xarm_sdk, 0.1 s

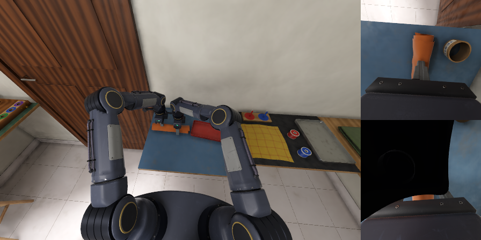R 585 66 17, 0 0 -100, 100 -1 0, 74. L 586 175 49, 0 0 -100, 100 -2 0, 0. Base. Camera 51 7 746, 64 5 -77, 8 -100 0
right.set_servo_cartesian([585.1, 66.1, 16.7, -179.8, 0.0, 89.4])
right.set_gripper_position(569)
left.set_servo_cartesian([585.7, 175.5, 49.2, 179.9, 0.2, 88.8])
left.set_gripper_position(0)
base.move(0.0, 0.0, 0.0)

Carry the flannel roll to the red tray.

right.set_servo_cartesian([585.1, 66.6, 16.8, -180.0, 0.1, 89.9])
right.set_gripper_position(260)
left.set_servo_cartesian([585.5, 175.6, 48.3, 180.0, 0.3, 88.8])
left.set_gripper_position(1)
